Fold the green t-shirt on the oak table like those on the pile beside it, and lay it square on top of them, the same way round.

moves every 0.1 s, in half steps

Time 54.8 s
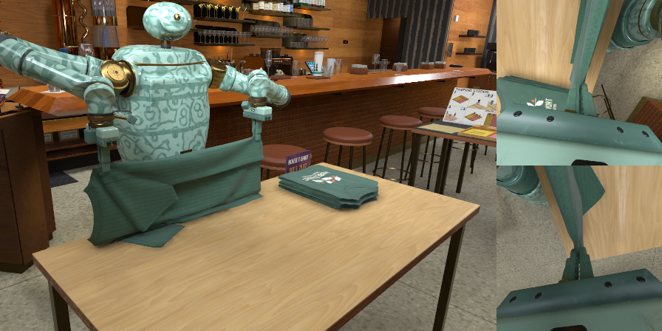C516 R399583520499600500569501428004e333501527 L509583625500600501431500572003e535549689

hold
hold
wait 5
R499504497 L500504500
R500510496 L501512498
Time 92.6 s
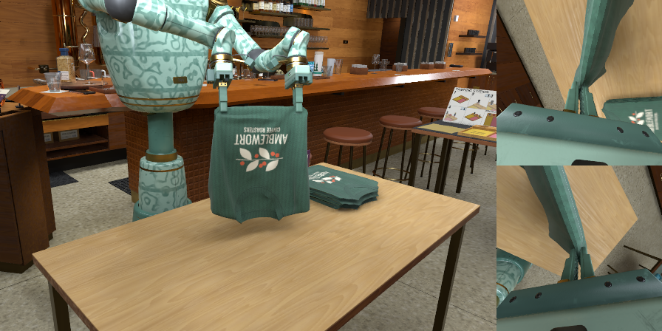C516 R483542539508593464520464409006e418471524 L540542552507593465479536591005e508509635

R546490458487474496500 L534492505487476496500
R546490458487476496500 L533492504487476496500
R546490458487478496500 L531492502487476496500
R546490461487478493500 L531492502489476494500
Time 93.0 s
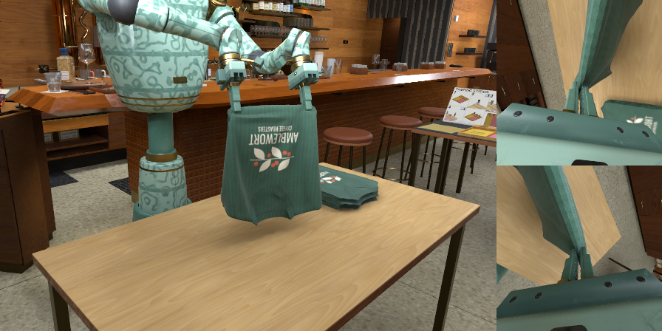C516 R493541530516589458534455417006e419472525 L547540553516589458465545582005e509511639

R546490464487478493500 L528492502489478494500
R545490466487478493500 L527490501489480494500
R543490467489480494500 L525492503490480493500
R543490467490480493500 L524492501490480493500
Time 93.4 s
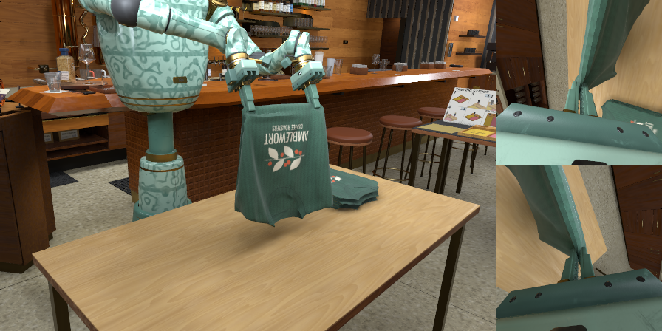C516 R503539523527585455544447427006e421473527 L553539553527585455455553573005e509512641

R543490470490482493500 L521494501490482493500
R539492471490482493500 L520494500490484493500
R536492474491484492500 L520494500493484493500
R534492477491486492500 L517492500493484493500
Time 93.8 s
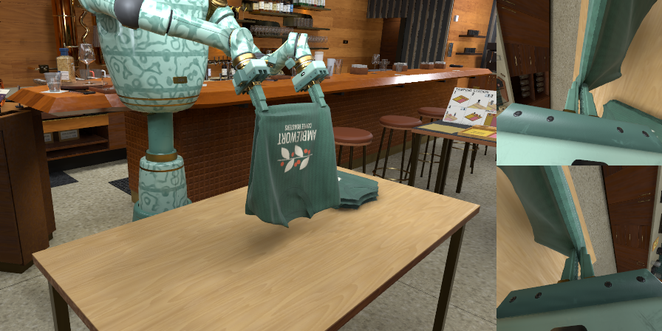C516 R511538517536581453550441436006e422474528 L558538553536581454450559563005e509513642

R532492478493486493500 L514492500494486494500
R529494481494488494500 L514494500494488494500
R527494484494490494500 L513494498493490496500
R521494487494490494500 L510496501496492496500
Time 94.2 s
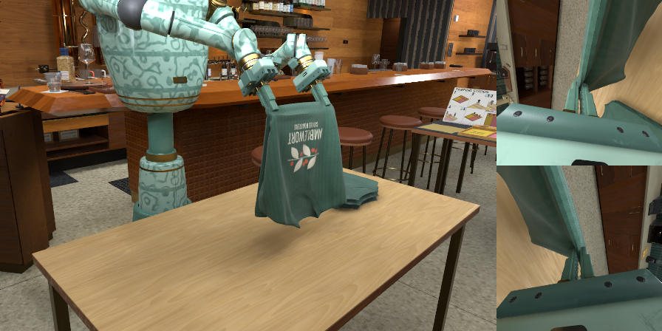C516 R518537513543577453552436443006e424475530 L560537553543577453447563556005e509513642

R513496493 L506496500497494497500
L500498500
hold
hold
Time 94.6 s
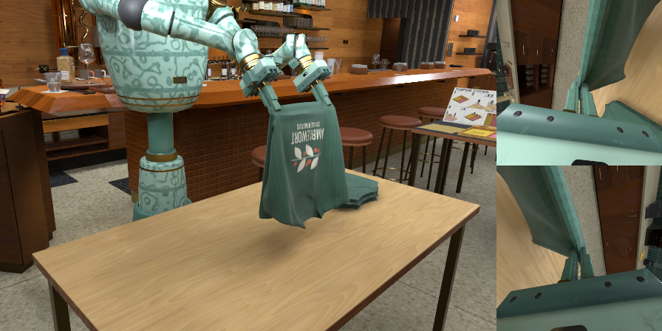C516 R519537512545576453553436445006e424475530 L561537552544577453447564555005e508514642

hold
R499498501
hold
R497496503
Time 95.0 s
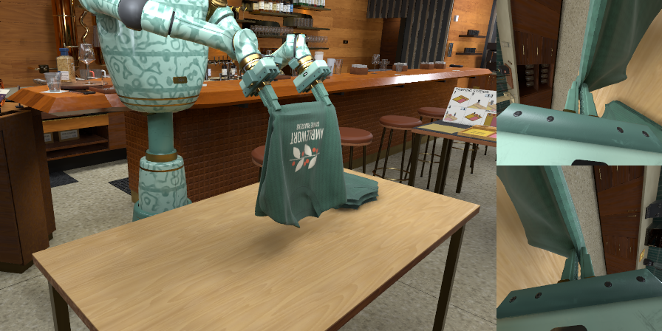C516 R519537512545576453553436445006e424475530 L561537552544577453447564555005e508514642

hold
R499498501
L500498503
hold
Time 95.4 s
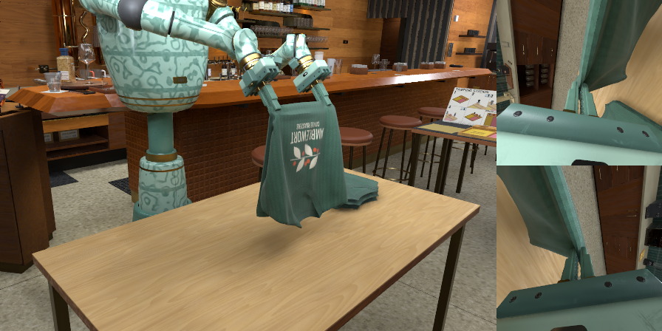C516 R519537512545576453553436445006e424475530 L561537553544577453447564555005e508514642

L499498501
hold
hold
hold
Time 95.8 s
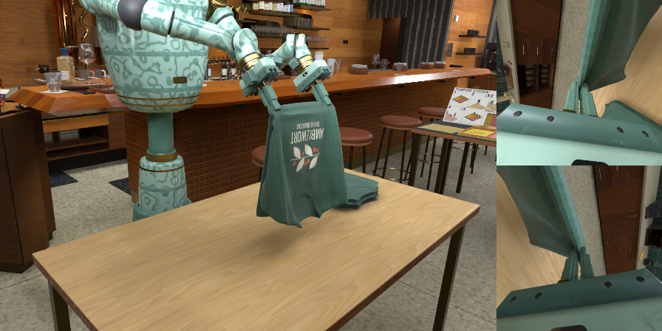C516 R519537512545576453553436445006e424475530 L561537553544577454447564555005e508514642

hold
hold
hold
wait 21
B500503500
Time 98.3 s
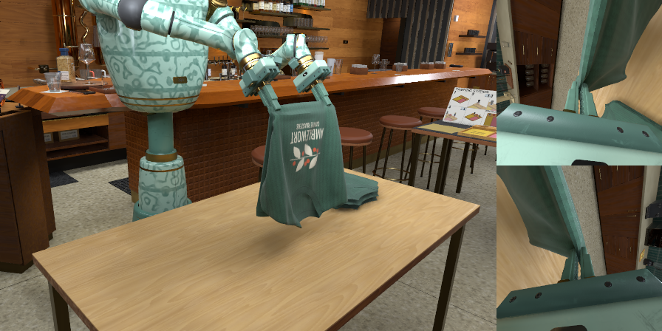C516 R519537512545576453553436445006e424475530 L561537553544577454447564555005e508514642

B500507500
B500513500
B500519500
B500526499
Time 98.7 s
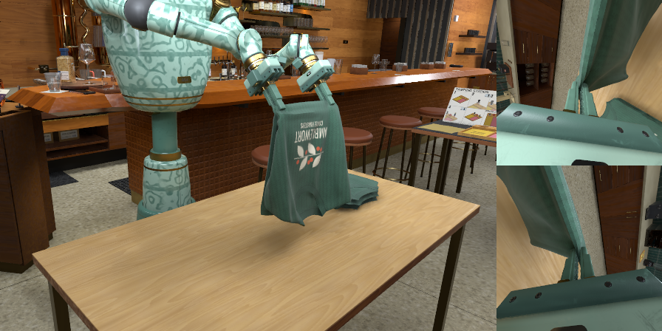C516 R523537516545576453553436445006e428475533 L565537557544577454447564555005e512514646

B500531499
B500535499
B500539500
B500544500
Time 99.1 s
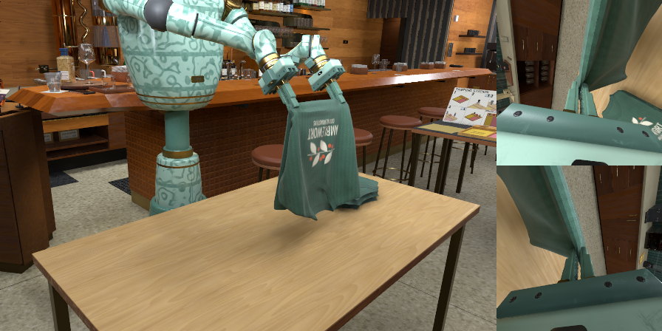C516 R534537527545576453553436445006e438475544 L576537567544577453447564555005e522514656

B500547499
B500550499
B500553500
B500555500
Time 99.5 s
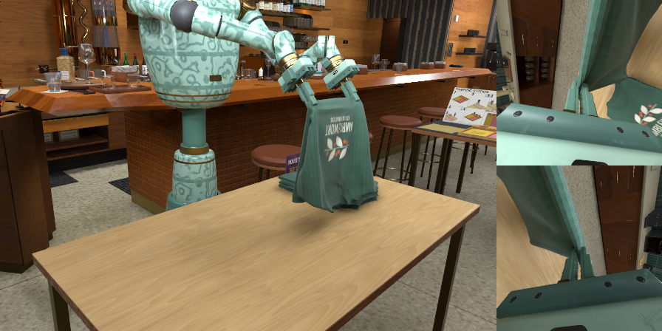C516 R550537542544576453553436444006e453475558 L592537583544577453447564555005e538514670

B500556499
B500556499
B500556499
B500556499
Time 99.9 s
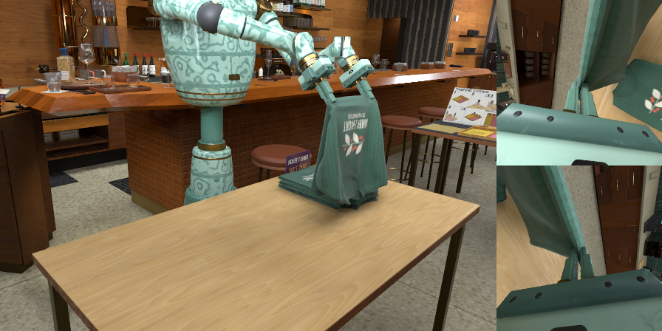C516 R567537559544576453552436444006e470475575 L609537599544577453447564555005e555514687

B500555499
B500552500
B500549500
B500547499
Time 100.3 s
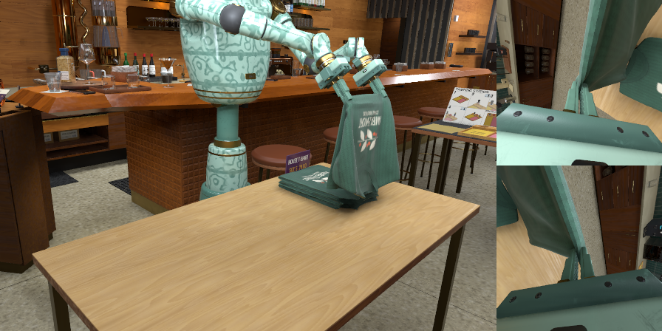C516 R581537572544576453552436444006e486475591 L623537613544577453447564555005e571514702

B500543499
B500539500
B500534500
B500529499
